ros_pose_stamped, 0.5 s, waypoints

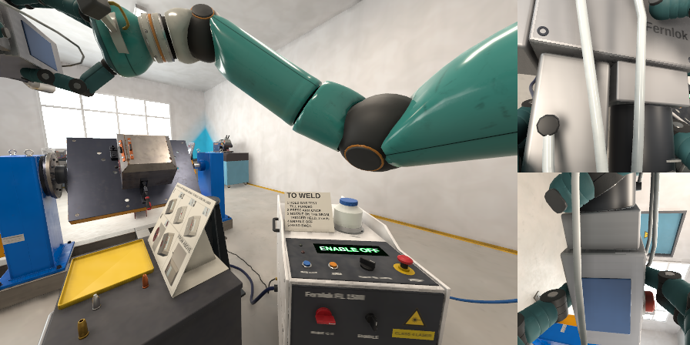R 532 171 1212, 7 97 -22, -3 22 97, 61, tips 0 -30 146, 12 39 149, -12 56 146. L 449 196 1188, 53 -22 -82, 9 -94 32, 71, tips 0 51 144, 12 -39 146, -12 -36 145. Base. Head -20 8. Camera 196 -32 1084, 93 -34 -14, -34 -94 0
right_pose: {position: {x: 0.5324, y: 0.1706, z: 1.2124}, orientation: {x: 0.011, y: 0.781, z: 0.624, w: 0.038}}
right_gripper: {position: 0.0607}
right_thumb: {thumb_x: 0.0000, thumb_y: -0.0303, thumb_z: 0.1455}
right_index: {index_x: 0.0115, index_y: 0.0388, index_z: 0.1487}
right_middle: {middle_x: -0.0115, middle_y: 0.0562, middle_z: 0.1465}
left_pose: {position: {x: 0.4492, y: 0.1959, z: 1.1878}, orientation: {x: 0.949, y: 0.088, z: 0.268, w: 0.141}}
left_gripper: {position: 0.0710}
left_thumb: {thumb_x: 0.0000, thumb_y: 0.0507, thumb_z: 0.1442}
left_index: {index_x: 0.0115, index_y: -0.0391, index_z: 0.1460}
left_middle: {middle_x: -0.0115, middle_y: -0.0359, middle_z: 0.1450}
base: {forward: 0.0000, left: 0.0000, turn_left: 0.000}
head: {pan: -0.350, tilt: 0.140}

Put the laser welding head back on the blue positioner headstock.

right_pose: {position: {x: 0.5313, y: 0.1704, z: 1.2138}, orientation: {x: 0.012, y: 0.782, z: 0.621, w: 0.039}}
right_gripper: {position: 0.0458}
right_thumb: {thumb_x: 0.0000, thumb_y: -0.0183, thumb_z: 0.1423}
right_index: {index_x: 0.0115, index_y: 0.0215, index_z: 0.1465}
left_pose: {position: {x: 0.4449, y: 0.1968, z: 1.1939}, orientation: {x: 0.951, y: 0.088, z: 0.266, w: 0.132}}
left_gripper: {position: 0.0561}
left_thumb: {thumb_x: 0.0000, thumb_y: 0.0225, thumb_z: 0.1417}
left_index: {index_x: 0.0115, index_y: -0.0159, index_z: 0.1423}
left_middle: {middle_x: -0.0115, middle_y: -0.0149, middle_z: 0.1420}
base: {forward: 0.0367, left: 0.0585, turn_left: 0.028}
